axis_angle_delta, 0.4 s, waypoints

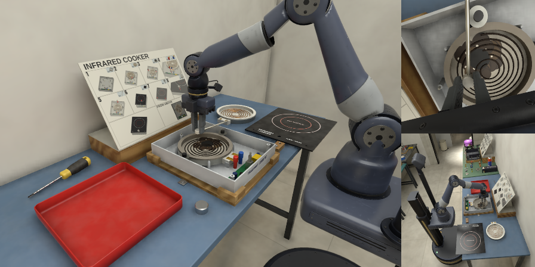R 550 135 84, -1 0 -100, -100 -1 1, 20. Base. Camera 43 746 466, 56 -69 -45, -78 -63 0

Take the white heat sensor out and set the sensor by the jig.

position: 2.7 -7.3 1.9; rotation: 0.00 0.00 -1.00 22.0; gripper: 1.1
base: 0.0 0.0 0.0
